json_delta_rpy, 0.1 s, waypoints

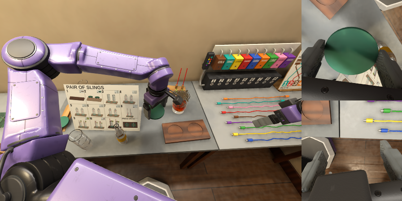R 504 -338 1118, 21 15 -97, 57 -82 0, 94. L 414 108 1096, -1 1 -100, -89 46 1, 88. Base. Head 20 51. Camera 121 25 1536, 59 22 -78, 34 -94 0

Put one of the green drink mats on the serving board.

{"right": {"position": {"x": -0.3, "y": 0.2, "z": -0.2}, "rotation": {"roll": -0.2, "pitch": 0.3, "yaw": 0.1}}, "left": {"position": {"x": 12.7, "y": -31.5, "z": -40.8}, "rotation": {"roll": -0.8, "pitch": -0.2, "yaw": -4.9}, "grip": 0.83}, "base": {"forward": 0.1, "left": 0.0, "turn_left": 0.0}, "head": {"pan": -1.0, "tilt": 0.0}}
